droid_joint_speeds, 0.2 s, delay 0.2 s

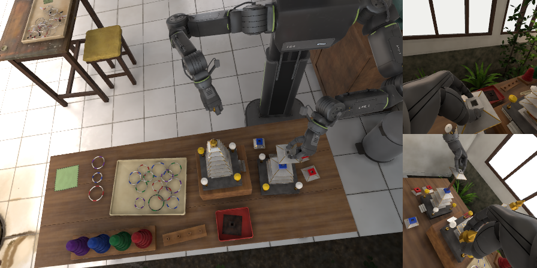R joints 126 107 -110 129 94 -71 -3, 372 -373 1172, 0 0 -100, 89 45 0, 18, tips 12 24 104, 19 54 105, 6 55 105, -9 36 47, -18 35 43. L joints 69 18 -72 99 39 -62 97, 553 -114 1135, 1 -65 -76, -100 -3 1, 12, tips 13 -22 104, 12 -56 105, 6 -38 53, -9 -35 48, -18 -35 43. Torso joints 845. Base. Camera 892 -304 2073, -41 -13 -90, -1 99 -14

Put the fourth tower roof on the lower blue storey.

[0.00, 0.00, 0.00, 0.00, 0.00, 0.00, 0.00, 0.96, 0.000, 0.000, 0.000, 0.000, 0.000, 0.000, 0.000, 0.000, 0.000, 0.000, 0.000, 0.000, 0.000, 0.000, 0.000, -0.30, 0.00, -0.11, -0.14, -0.31, 0.27, 0.02, 1.00, 0.000, 0.000, 0.000, 0.000, 0.000, 0.000, 0.000, 0.000, 0.000, 0.000, 0.000, 0.000, 0.000, 0.000, 0.000, 0.000, 0.000, 0.000, 0.00]
